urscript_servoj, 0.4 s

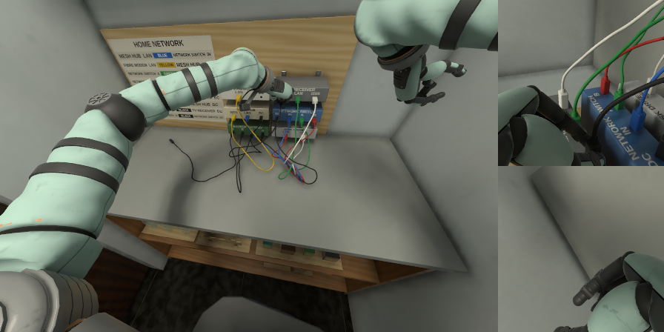R joints 128 42 -99 74 135 -142 -10, 600 -219 349, 38 -92 -7, -3 7 -100, 16, tips 13 20 105, 13 59 106, 6 37 62. L joints 98 52 -71 75 100 -46 -39, 718 104 230, 69 9 -71, -13 99 0, 3, tips 14 -28 105, 13 -48 106, 6 -38 56. Torso joints 184. Base. Head 18 37. Camera 182 28 500, 63 25 -74, 31 -95 -6
servoj([2.2425, 0.7277, -1.7298, 1.2892, 2.3593, -2.4710, -0.1776]) # right
rq_move(205) # right
set_thumb([0.013, 0.020, 0.105]) # right
set_index([0.013, 0.059, 0.106]) # right
set_middle([0.006, 0.037, 0.062]) # right
servoj([1.7037, 0.9090, -1.2339, 1.3147, 1.7539, -0.7958, -0.6771]) # left
rq_move(247) # left
set_thumb([0.014, -0.028, 0.105]) # left
set_index([0.013, -0.048, 0.106]) # left
set_middle([0.006, -0.038, 0.056]) # left
set_torso([0.184])
set_base([0.000, 0.000, 0.0000])
set_head([0.3173, 0.6385])

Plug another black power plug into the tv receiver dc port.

rq_move(206) # right
set_index([0.013, 0.060, 0.106]) # right
servoj([1.7014, 0.8897, -1.2239, 1.2720, 1.7721, -0.8008, -0.7138]) # left
rq_move(255) # left
set_thumb([0.014, -0.033, 0.103]) # left
set_index([0.014, -0.043, 0.104]) # left
set_middle([0.006, -0.038, 0.055]) # left
set_base([0.000, 0.000, -0.0001])
set_head([0.3151, 0.6389])
